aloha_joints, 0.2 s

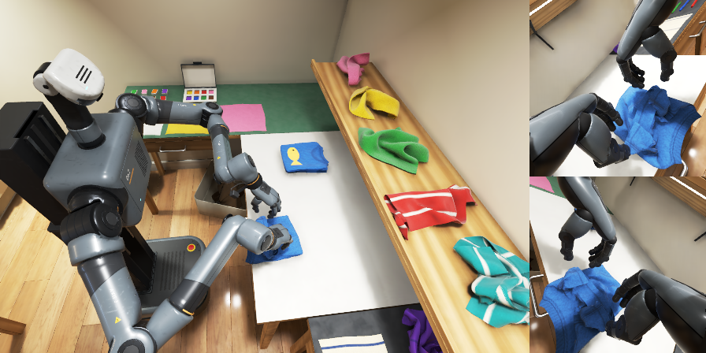R joints 22 64 -24 125 61 -71 22, 534 -209 910, -8 0 -100, 87 49 -7, 33, tips 17 22 123, 26 72 124, 6 72 124, -15 72 121. L joints 63 34 -67 112 43 -79 66, 525 -78 906, -9 -1 -100, -92 38 8, 34, tips 17 -21 124, 26 -72 125, 6 -72 125, -15 -72 121. Torso joints 605. Base. Camera 418 -573 1721, 13 63 -77, 99 -14 5
[1.097, 0.594, -1.173, 1.949, 0.746, -1.371, 1.157, 0.35, 0.017, -0.021, 0.124, 0.026, -0.072, 0.125, 0.006, -0.072, 0.125, -0.015, -0.072, 0.121, 0.393, 1.117, -0.421, 2.181, 1.057, -1.232, 0.380, 0.35, 0.017, 0.022, 0.123, 0.026, 0.072, 0.124, 0.006, 0.072, 0.124, -0.015, 0.072, 0.121, 0.605, 0.000, 0.000, 0.000]

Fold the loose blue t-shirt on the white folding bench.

[1.106, 0.584, -1.162, 1.916, 0.785, -1.368, 1.135, 0.35, 0.017, -0.021, 0.124, 0.025, -0.072, 0.125, 0.006, -0.072, 0.125, -0.014, -0.073, 0.121, 0.430, 1.104, -0.437, 2.144, 1.086, -1.259, 0.374, 0.35, 0.017, 0.022, 0.123, 0.026, 0.072, 0.124, 0.006, 0.072, 0.124, -0.015, 0.072, 0.121, 0.605, 0.000, 0.000, 0.000]
